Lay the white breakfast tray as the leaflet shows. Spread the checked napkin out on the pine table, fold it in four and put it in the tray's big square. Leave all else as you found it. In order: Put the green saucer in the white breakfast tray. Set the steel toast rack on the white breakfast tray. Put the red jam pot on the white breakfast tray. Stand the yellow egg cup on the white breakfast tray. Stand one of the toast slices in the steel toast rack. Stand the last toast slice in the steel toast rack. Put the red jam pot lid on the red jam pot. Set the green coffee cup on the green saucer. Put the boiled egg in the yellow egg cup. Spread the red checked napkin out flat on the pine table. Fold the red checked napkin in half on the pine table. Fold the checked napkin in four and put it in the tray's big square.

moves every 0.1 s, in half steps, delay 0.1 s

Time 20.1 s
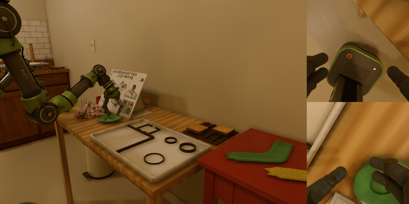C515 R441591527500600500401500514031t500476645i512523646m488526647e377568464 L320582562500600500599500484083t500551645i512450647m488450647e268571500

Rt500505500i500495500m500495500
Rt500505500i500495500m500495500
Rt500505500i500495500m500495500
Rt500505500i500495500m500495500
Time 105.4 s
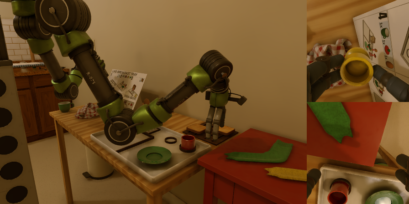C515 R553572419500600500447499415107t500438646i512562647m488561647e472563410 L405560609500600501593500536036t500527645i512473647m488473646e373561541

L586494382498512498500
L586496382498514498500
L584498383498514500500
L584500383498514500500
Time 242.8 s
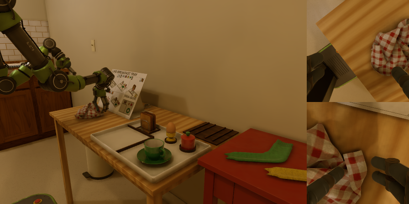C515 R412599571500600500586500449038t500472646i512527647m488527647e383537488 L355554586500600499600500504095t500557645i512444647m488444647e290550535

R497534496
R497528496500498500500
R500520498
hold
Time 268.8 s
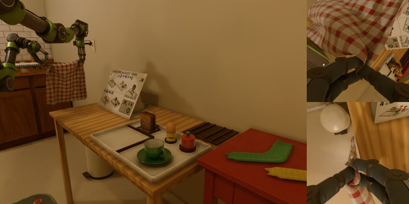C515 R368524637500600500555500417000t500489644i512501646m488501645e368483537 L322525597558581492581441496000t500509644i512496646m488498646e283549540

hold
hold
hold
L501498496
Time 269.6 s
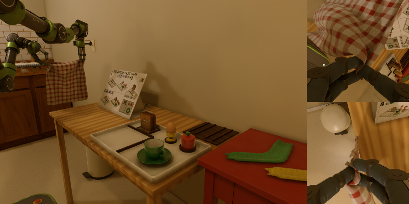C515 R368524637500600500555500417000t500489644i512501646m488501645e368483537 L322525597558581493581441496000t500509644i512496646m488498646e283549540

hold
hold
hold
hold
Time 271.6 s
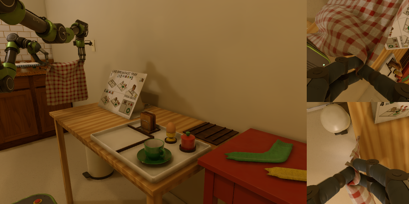C515 R368524637500600500555500417000t500489644i512501646m488501645e368483537 L322525597558581492581441496000t500509644i512496646m488498646e283549540

hold
hold
hold
hold
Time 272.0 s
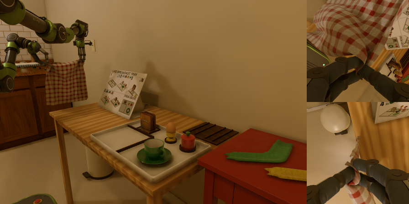C515 R368524637500600500555500417000t500489644i512501646m488501645e368483537 L322525597558581492581441496000t500509644i512496646m488498646e283549540

hold
hold
R502496498 L499498494
R504496499 L496498493
R509496502 L494498489
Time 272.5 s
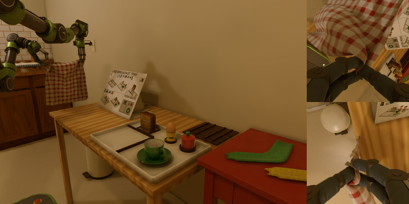C515 R368524637500600500555500417000t500489644i512501646m488501645e368483537 L322525597558581492581441496000t500509644i512496646m488498646e283549540

R511498504 L492498489
R511498506 L490498490
R509498504 L492498489
hold
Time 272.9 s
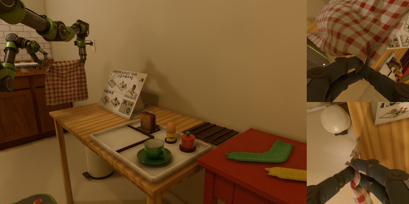C515 R369524638500600500555500417000t500489644i512501646m488501645e369480538 L321525596558581493581441496000t500509644i512496646m488498646e283549539

hold
hold
hold
hold
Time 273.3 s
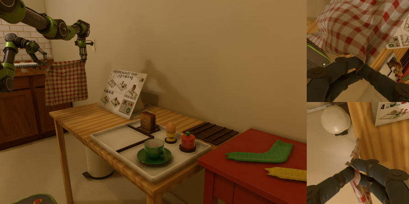C515 R370524639500600500555500417000t500489644i512501646m488501645e369478538 L320525595558581493581441496000t500509644i512496646m488498646e283549539

hold
hold
hold
hold
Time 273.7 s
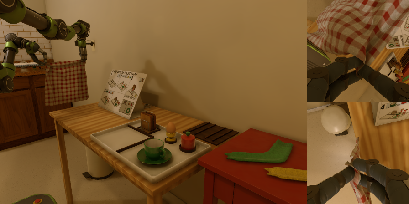C515 R370524639500600500555500417000t500489644i512501646m488501645e369478538 L320525595558581493581441496000t500509644i512496646m488498646e283549538

hold
hold
hold
hold
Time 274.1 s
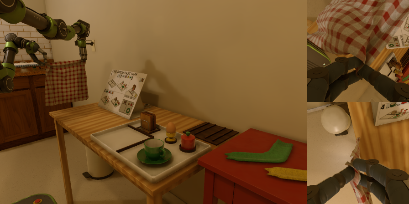C515 R370524639500600500555500417000t500489644i512501646m488501645e369478538 L320525595558581493581441496000t500509644i512496646m488498646e283549538

hold
hold
hold
hold
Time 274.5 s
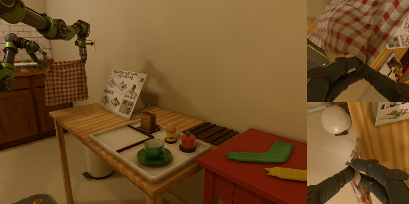C515 R370524639500600500555500417000t500489644i512501646m488501645e369478538 L320525595558581493581441496000t500509644i512496646m488498646e283549538

hold
R498500498502502502500 L494502499498498500500
R492506502505502505500 L491506504494492501500
R485516505510504510500 L484514509490486502500
R479526508515506511500 L478524513487480507500
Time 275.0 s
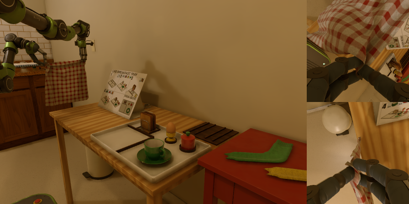C515 R369525639499600502555502416000t500489644i512501646m488501645e369478538 L319525596558581493581442498000t500509644i512496646m488498646e283549538

R476544511517508513500 L477540515488478513500
R476560511518508511500 L478556513492478520500
R481580506517506505500 L484574509498482529500
R486592501514506499500 L491590504504488538500
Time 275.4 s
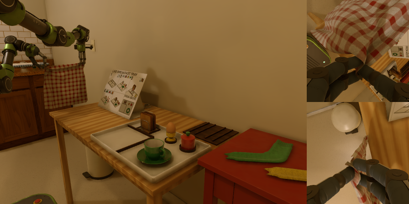C515 R366532642493599511551513415000t500489644i512501646m488501645e369487536 L316532599553584494584448511000t500509644i512496646m488498646e283550536

R493602495513506493500 L498598498507492544500
R498606492511506492500 L505604493507496545500
R505610487511504492500 L510606488505502546500
R511610482508504490500 L515608483503506544500
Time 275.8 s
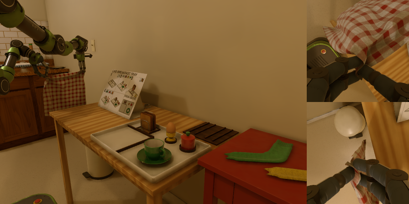C515 R364548642496598517549517414000t500489644i512501646m488501645e367497532 L315548599533594499594468514000t500509644i512496646m488498646e285550527

R518612476508502490500 L520610478498510541500
R521610471508502490500 L525610472496512540500
R526610466508502490500 L529610470493514536500
R529608463506502491500 L534608465491516535500
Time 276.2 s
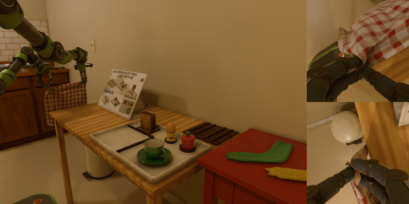C515 R367566639501598521549518415000t500489644i512501646m488501645e366506527 L318566596510599497599490509000t500509644i512497646m488498646e283549520

R536604456502502489500 L540604457490518531500
R543598450498502490500 L547600450491518526500
R553592440493502487500 L555594440490518520500
R560586433489502488500 L561588430491518514500
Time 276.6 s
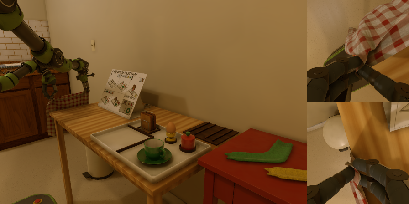C515 R373583632507597522549516414000t500489644i512501646m488501645e367514521 L324583590492599492600508499000t500509644i512497646m488498646e280549517

R568576425487502488500 L570578421491516508500
R575564419486502493500 L574568413493514504500
R582550412485500497500 L581554406497510496500
R589536406484500503500 L586540399502506491500
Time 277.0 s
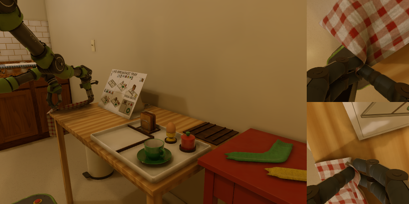C515 R383596620513598515549507413000t500489644i512501646m488501645e370521515 L334596578486598489599513490000t500509644i512497646m488498646e276549516

R594524399486500509500 L590526392506504489500
R599514396486500511500 L593518387509502486500
R601510394486500513500 L595514385511500483500
R601508394486500513500 L595512385511500483500
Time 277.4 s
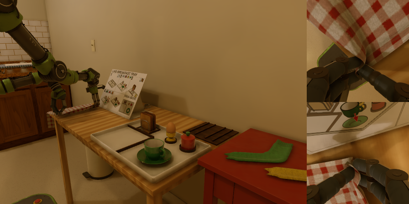C515 R397601604508599507549502413000t500489644i512501646m488501645e375528505 L348600562490599494599509488000t500509644i512497646m488498646e268548516

R601506394488500513500 L595510387507504484500
R598506392490500510500 L597508386505510487500
R598504392493500507500 L599504386502516489500
R598502392 L599504384501520494500
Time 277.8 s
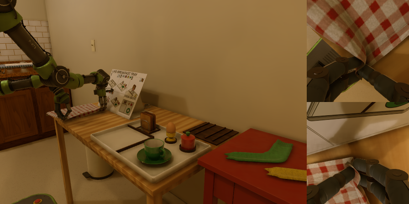C515 R413602587502600502549501413000t500489644i512501646m488501645e381533496 L363602545497600500599503485000t500509644i512497646m488498646e264547522

R598498392 L597500384499524496500
R596498393 L595500387498526498500
R593498397 L592500391498526498500
R587500405 L586502399496522499500
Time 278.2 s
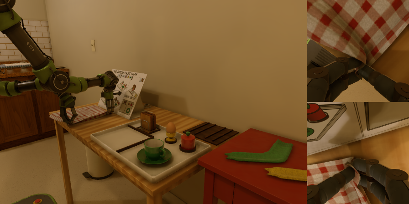C515 R428603570500600501549501413000t500489644i512501646m488501645e385538486 L379603528499600501596501473000t500509644i512497646m488498646e274549529

R573502418 L572504412496516499500
R558502435 L557504429496510499500
R542500455 L540504447
R527500470 L525502464
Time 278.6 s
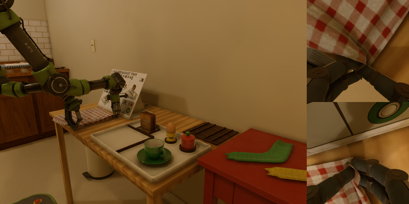C515 R439604557500600501549501413000t500489644i512501646m488501645e388539479 L390604515500600501593501464000t500509644i512497646m488498646e286550529

R515498485 L514500479
hold
L501498494498500500500
hold
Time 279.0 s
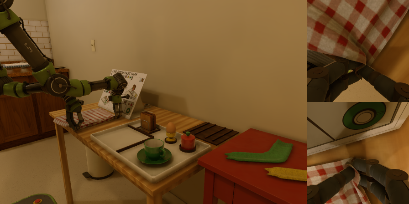C515 R441604554500600501549500413000t500489644i512501646m488501645e389540478 L392604512500600501593500464000t500509644i512497646m488498646e290550528

hold
hold
R498498498 L498498500500500500500
hold
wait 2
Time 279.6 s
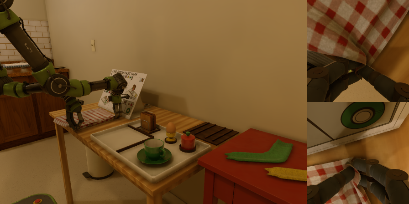C515 R441605554500600500549500413000t500489644i512501646m488501645e389540477 L392604512500600502593500463000t500509644i512497646m488498646e290550528

L499498496
R498498500 L498498500500500500500
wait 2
L500498498
hold
Rt500511495i500492496m500492496 L499498496t500487494i500509495m500509495
R500496502t500501498i500503499m500504499 L499498494496500501500t500498498i500498499m500498499
R503494504t500488501i500519501m500520501 L498498492t500514501i500482501m500481501
Rt500481502i500526501m500522501 L499498494496500501500t500521502i500480501m500475501
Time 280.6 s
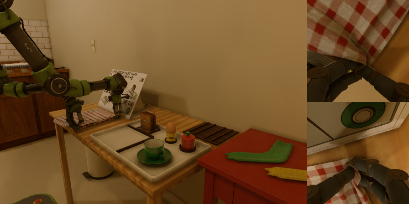C515 R441605554500600500549500413000t500489643i512502645m488502645e389540477 L392604512500600502593501463000t500509644i512496646m488497646e290550528

Rt500481502i500523501m500523501 Lt500521502i500478501
Rt500490501 Lt500511500m500487500
Ri500506500 Lt500504500
Rm500503500
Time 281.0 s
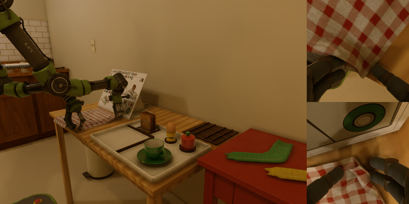C515 R442604554500600500549500413039t500471645i512527646m488526646e389539478 L392604512500600500593500463038t500529646i512474647m488474647e290550528

hold
L498500498
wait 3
L498500500
R500500498 L500502498
R503500495 L499502496500502500500
